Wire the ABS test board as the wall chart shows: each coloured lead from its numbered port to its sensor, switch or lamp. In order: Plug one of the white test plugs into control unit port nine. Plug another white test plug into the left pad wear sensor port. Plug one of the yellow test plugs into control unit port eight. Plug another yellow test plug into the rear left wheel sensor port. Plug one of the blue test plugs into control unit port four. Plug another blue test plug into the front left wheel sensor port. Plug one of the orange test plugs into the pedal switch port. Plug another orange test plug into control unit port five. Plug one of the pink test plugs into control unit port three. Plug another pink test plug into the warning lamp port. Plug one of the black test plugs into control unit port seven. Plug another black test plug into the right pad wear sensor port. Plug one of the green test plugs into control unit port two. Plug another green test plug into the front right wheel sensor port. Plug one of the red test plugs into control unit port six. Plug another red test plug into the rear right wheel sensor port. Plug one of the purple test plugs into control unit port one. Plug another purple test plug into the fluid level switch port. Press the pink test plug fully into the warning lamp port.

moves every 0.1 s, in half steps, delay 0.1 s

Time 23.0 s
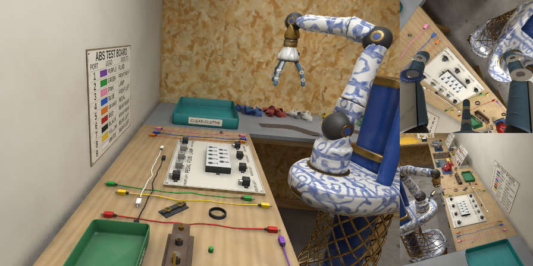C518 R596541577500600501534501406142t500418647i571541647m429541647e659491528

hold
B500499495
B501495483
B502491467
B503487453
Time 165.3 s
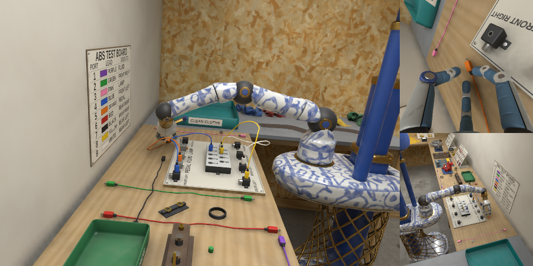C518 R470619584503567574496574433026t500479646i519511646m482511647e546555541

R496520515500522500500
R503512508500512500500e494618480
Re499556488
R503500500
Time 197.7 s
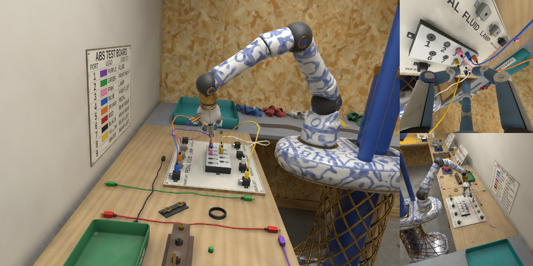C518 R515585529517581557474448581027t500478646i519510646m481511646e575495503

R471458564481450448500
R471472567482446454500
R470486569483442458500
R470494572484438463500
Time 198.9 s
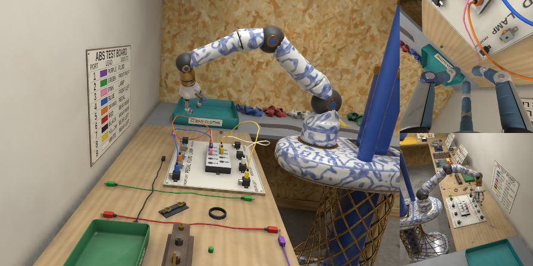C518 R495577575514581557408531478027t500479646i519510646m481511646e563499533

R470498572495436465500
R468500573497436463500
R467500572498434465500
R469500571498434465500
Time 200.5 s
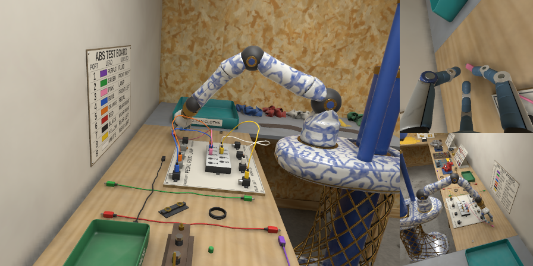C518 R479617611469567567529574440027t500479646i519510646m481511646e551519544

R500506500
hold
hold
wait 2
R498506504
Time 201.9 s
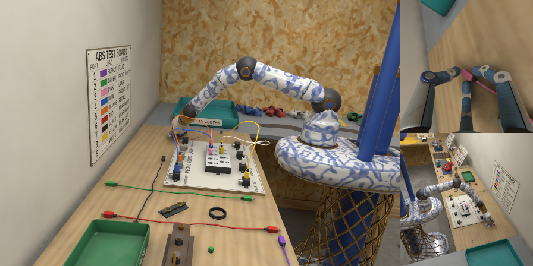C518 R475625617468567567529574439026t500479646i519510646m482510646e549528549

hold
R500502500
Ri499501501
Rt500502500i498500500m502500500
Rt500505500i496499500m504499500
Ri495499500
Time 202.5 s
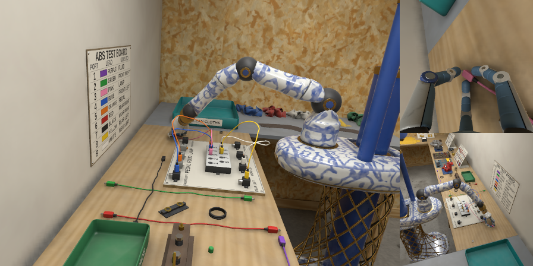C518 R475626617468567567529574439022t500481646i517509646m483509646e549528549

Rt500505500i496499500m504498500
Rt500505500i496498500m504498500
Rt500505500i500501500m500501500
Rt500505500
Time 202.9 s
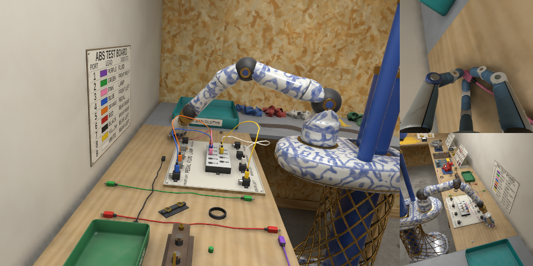C518 R475626617468567567529574439014t500487646i515507647m486507647e549528549

Rt500502499i495498498m505498498
Rt500507496i486493493m515492493
Rt500514490i476487485m524487485
Rt500518488i471485480m529485479
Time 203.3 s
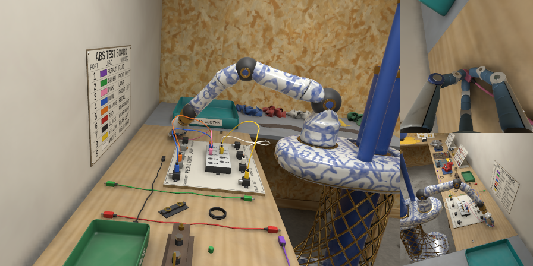C518 R475626617468567567529574440008t500492644i513505646m487504646e549528549

Ri472487480m529487479
Rt500515491
Rt500514491m529489479
hold
R500496500
R500480500
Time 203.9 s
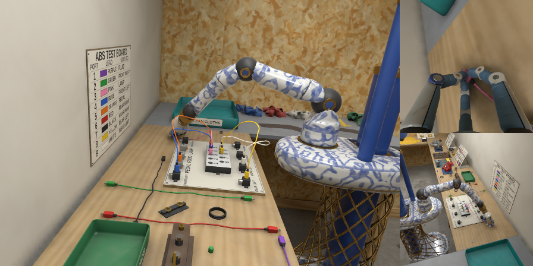C518 R475626617468567567529574440006t500493643i512504645m487504646e549528549

R500464500
R500450497496500501500
R501440494490502500500
R502430489481506497500t500513492i472489481m530490479
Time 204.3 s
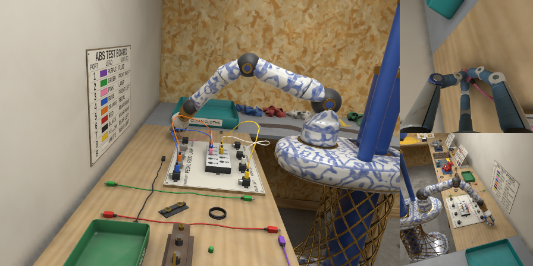C518 R475617617467568565529573438006t500493643i512505645m487504646e552519551

R500422483471508496500
R498412477461512496500
R499404471453514496500
R498394465447516493500
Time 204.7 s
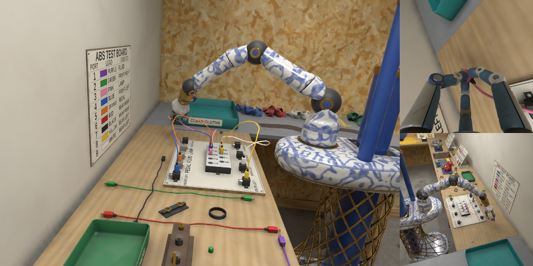C518 R475600612473582550525556421006t500493643i512505645m487504646e562509563

R499390457443520491500
R511402436438526492500
R527422416438532492500i472489480m531490478
R542452400444538490500
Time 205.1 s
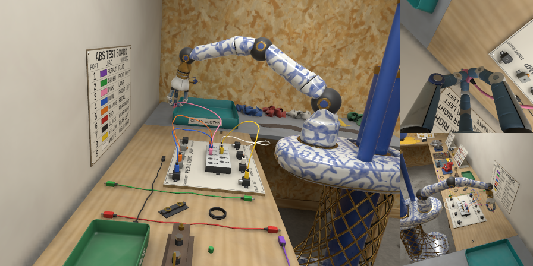C518 R477578600483597516511518402006t500493643i512505645m487504646e566508569

R553482390450540491500
R557508392450540491500
R551528406446538489500t500512493e536482531
R534552437443530491500
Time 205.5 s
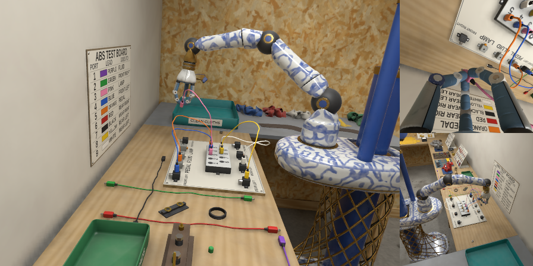C518 R488575576489598483482482403006t500494643i512505645m487504646e574500572

R518574470441522495500
R507588493447514498500i471489479m532490477
R503592500457508498500
R501588502473506499500
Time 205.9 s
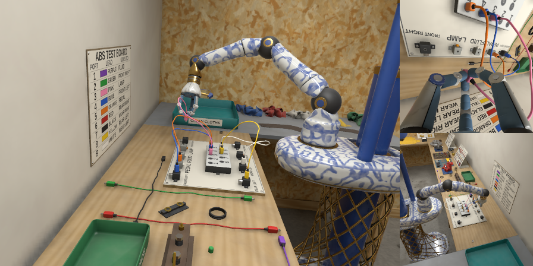C518 R491591569488585449468448421006t500493643i512505645m488504646e574513585

R501578502
R502564499t500511494
R501552494498500501500
R501534484
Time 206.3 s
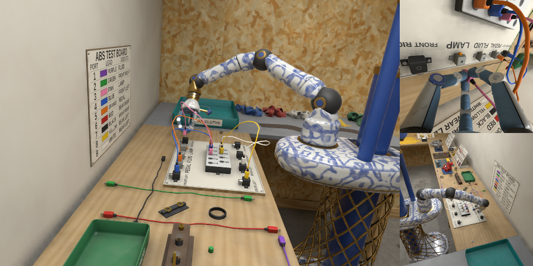C518 R491607569487580442467441426006t500493643i512505645m488504646e572523589

R500516476m533491476
R500504476
R501500484
R500500493
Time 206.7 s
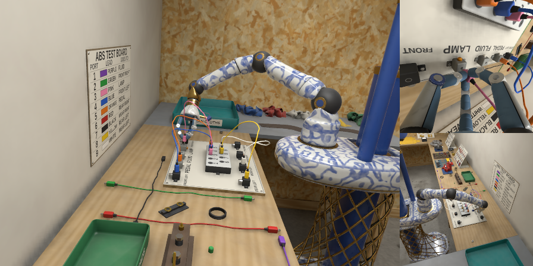C518 R491610564487580442467441426006t500493644i512505645m488505646e571522589

Rt500510494i470489478
R500500500
hold
hold
hold
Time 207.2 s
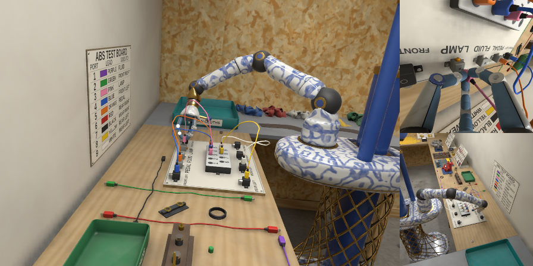C518 R492610564487580442467441426006t500493643i512505645m488504646e571522589

R498498501503500500500
R497500502t500509495m533491476
R497506502503500500500
R500514503
R501518502
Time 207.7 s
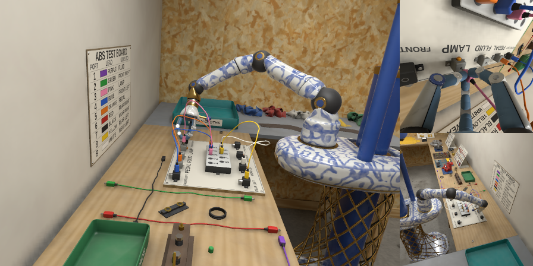C518 R491611564486581443467442425006t500493644i512505645m488505646e571522588

R500520500
R500524500t500508495i470490479
R500528500
R502524499t500507496
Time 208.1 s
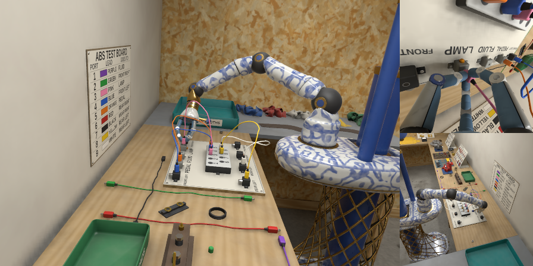C518 R491614564486581443467442426006t500494643i512506645m488506646e570525589

Rt500513491i473485481m527485480
R502508499i473485481
R502500499t500512492
R502500499
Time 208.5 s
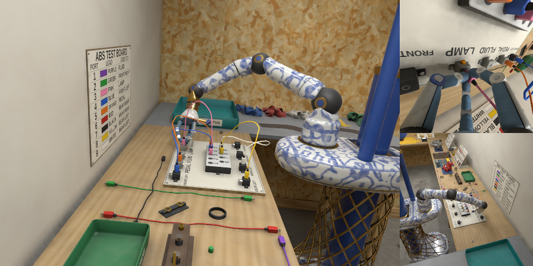C518 R491615564486581443467442426005t500496642i513505645m488506646e570524589

Ri473487481
hold
hold
hold
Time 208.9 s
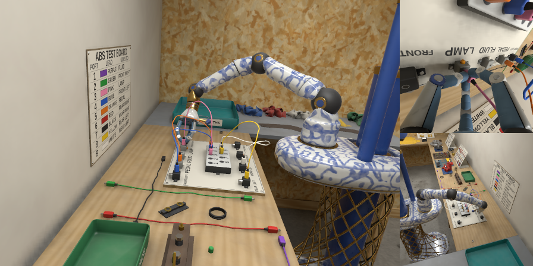C518 R491614564486581443467442425005t500496642i512505645m488505646e570524588

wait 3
Rt500509494i480491488m521490487
Rt500503498i494497497m506497497
Rt500499500i501500500m499500500
Rt500499500i501501500m499500500
Rt500498500i501501500m499500500
Rt500497500i501501499m499501499
Rt500491502i504503500m496503500
Rt500489503i505504501m496504500
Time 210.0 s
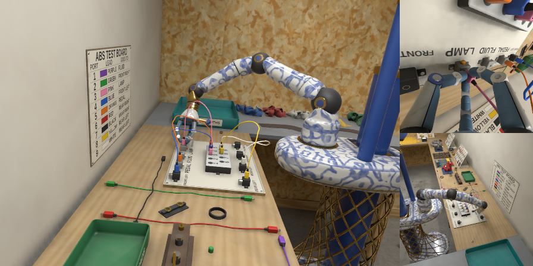C518 R491615564486581443467442425011t500492642i515506645m484507646e570524588

Rt500490503i503503501
Rt500493502i501502501m499502500
Rt500493503
R500500500t500492503
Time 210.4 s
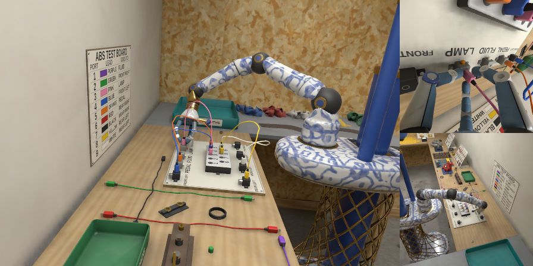C518 R491614564486581443467442425023t500484644i519510646m481510646e570524588

R500496503502500499500t500492503
R502478510506500498500t500497501
R504456517515500497500t500501500
R505440518529500492500
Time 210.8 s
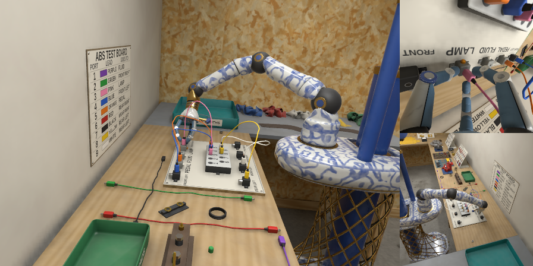C518 R491611566487583446467445423028t500477647i519510646m481511646e571519587

R504430517541500489500
R505420514553500485500
R504410509559500486500
R503392505546500490500
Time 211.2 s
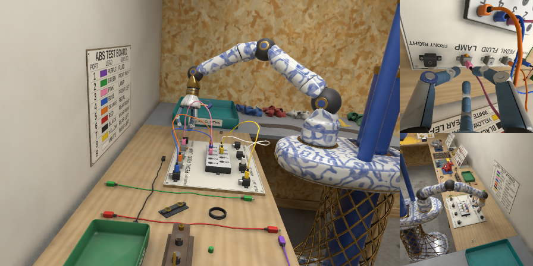C518 R493596570495597476463475410027t500478647i518510647m481511646e571502570

R507380500529500492500
R518388497515500494500
R526406492
R526424492503500498500
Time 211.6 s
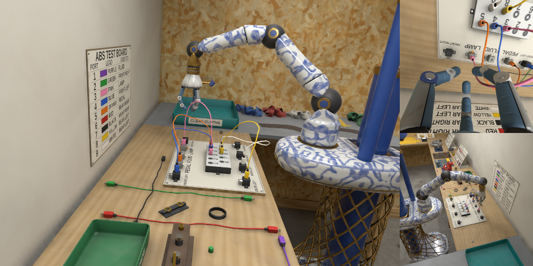C518 R496573571499600495462495408027t500478647i518510646m481511646e576491561

R521442495
R514462495
R509478496502500499500
R504490499
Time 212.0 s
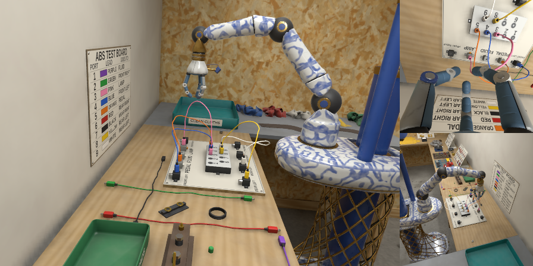C518 R500562569499600496462496407027t500478647i518510646m481511646e580487559

hold
hold
hold
B500501500
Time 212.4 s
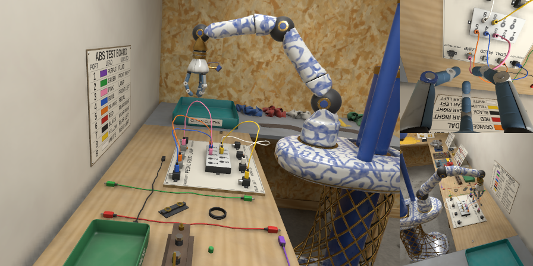C518 R500561569499600497462497407027t500478647i518510646m481511646e580487559

B500506500
B500515500
B500525501
B500534501
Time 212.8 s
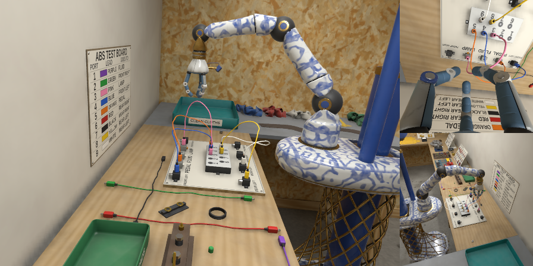C518 R500561563499600496462496407027t500478647i518510646m481511646e580487553

B500541501
B500546502
B500550502
B501550501
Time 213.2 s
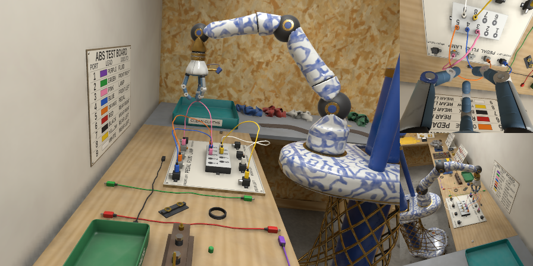C518 R498561543499600497463497407027t500478647i518510646m481511646e579487533

B501548501
B500545502
B500539501
B500531501
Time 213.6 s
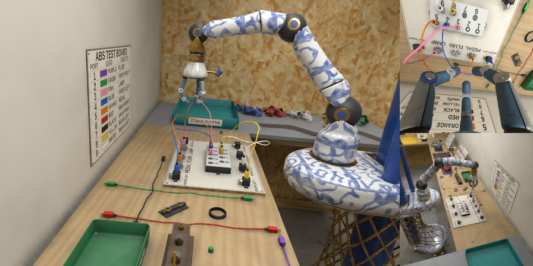C518 R497561523499600497463497407027t500478647i518510646m481511646e578487513

R499500503 B500521501
B500511500
hold
hold
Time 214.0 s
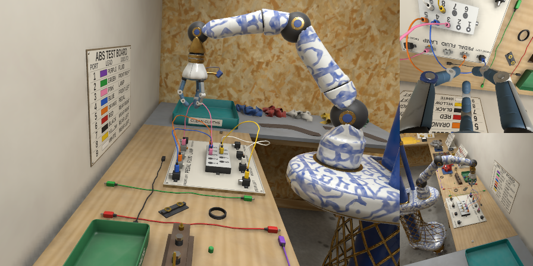C518 R497561517499600497463497407027t500478647i518510646m481511646e577487507

hold
hold
R496500491494512499500t500503500i497499500m502499500
R491506480488524496500t500504499i496498499m504498499
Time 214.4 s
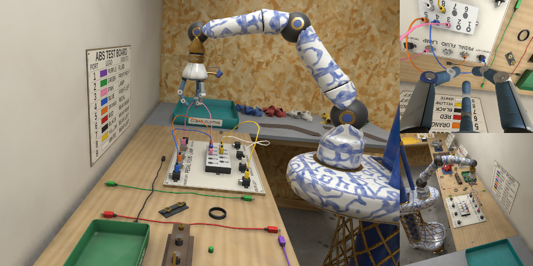C518 R497561516499600495460495408026t500479647i518510647m482511646e577488507

R487516467483534492500t500511495i487493493m513493494
R484522458480544489500t500501500i499500500m500500501
R481526450475552485500t500506498i493496497m506496497
R479530444472560480500t500495502i506503503m495503503
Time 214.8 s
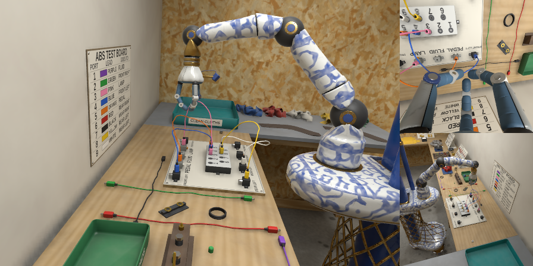C518 R494565507504598480432488427013t500485645i511507644m487507645e571493508

R477532441471562476500
R476534439471562471500t500496502
R476534436472562466500m498501501
R476534439472560463500i501501501
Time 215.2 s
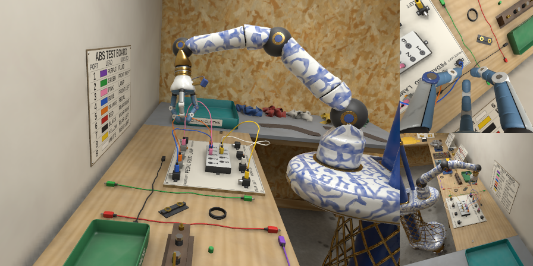C518 R489572493510590457405496469020t500482647i516509646m484509646e562503508

R476534439474558462500
R477534438476558458500
R475536435480558456500
R475538432482558456500
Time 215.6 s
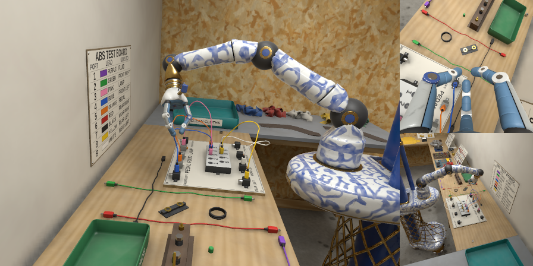C518 R483579479513577438404525511021t500482647i516510647m484509646e554515507

R476538429491562458500
R474538426497564461500
R474538423499566462500
R473538424500566464500
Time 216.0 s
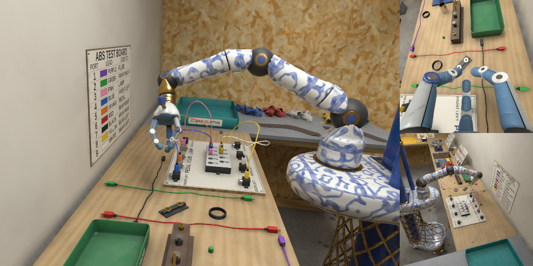C518 R478588462505571430431553549021t500482647i516510647m484509646e552517502

R473536424499566462500
R474538423496566462500
R474538423491564462500
R475540425490562463500
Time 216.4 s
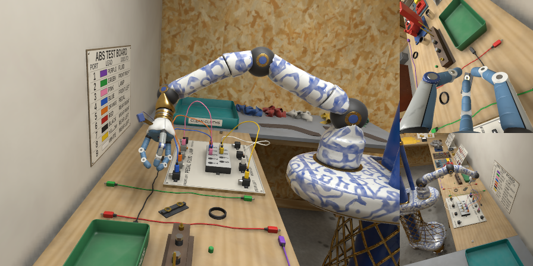C518 R472596445492569428480570569021t500482647i516510647m484509646e550517494

R477552431490556468500
R480564439490544475500
R486568459495526486500
R491564477499510496500
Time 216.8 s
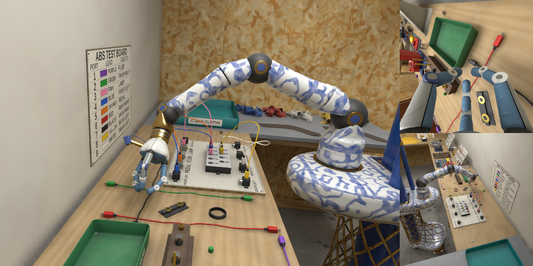C518 R467609432483567428516574565021t500482647i516510647m484509646e547524487

R497550488
R499532491
R499514496
hold
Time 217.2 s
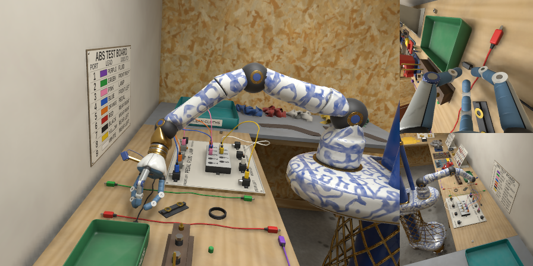C518 R467617430482567428517574565021t500482647i516510647m484509646e545529486

hold
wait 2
R500508493t500497500i502501500m497502500
R499516484
R496522476498500501500
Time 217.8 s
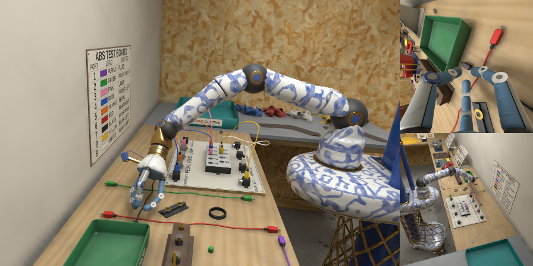C518 R467618429482567428517574565023t500481647i517510647m483510646e544531485

R494526470
R496526469
R495522472
R496516481
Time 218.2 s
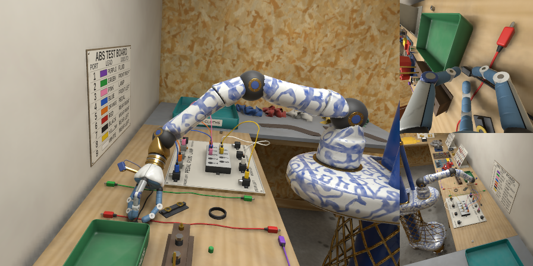C518 R465623423482567428517575565026t500479647i518511647m481511646e543537482

R497510488
R498504494
hold
Ri501502501
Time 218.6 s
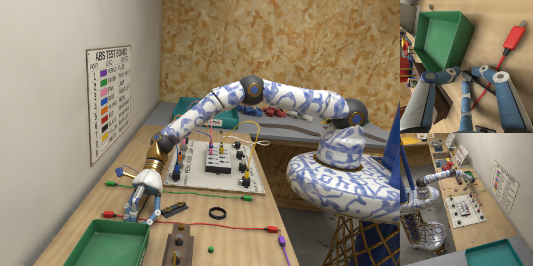C518 R465625421482567428516575564025t500479647i518509646m482509646e543538481

Rm500502501
Rt500503500i498500501m501501501
Rt500505500i496499500m503499501
Rt500505500i495498500m504499501
Rt500505500i495498500m504499500
Rt500505500i495498500m505499500
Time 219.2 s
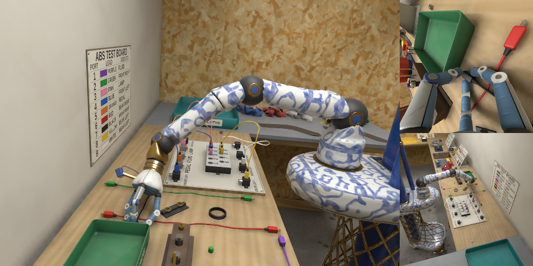C518 R465625421482567428516575564017t500484647i515508647m485507647e543538481

Rt500505500i500501500m501501500
Rt500502499i496499498m504499498
Rt500507496i487494493m513494493
Rt500515490i477488485m523488485
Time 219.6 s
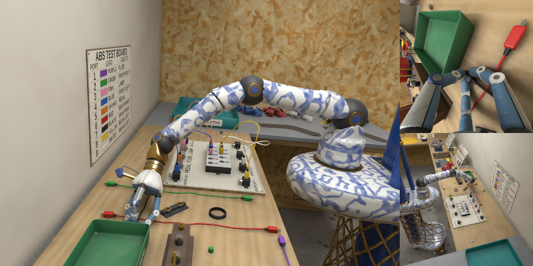C518 R465625421482567428516575564012t500489646i514507647m485507647e543538481

Rt500519487i471485478m529486479
Rt500517489i472486479
Rt500515491i473487480
Rt500514492m529488480
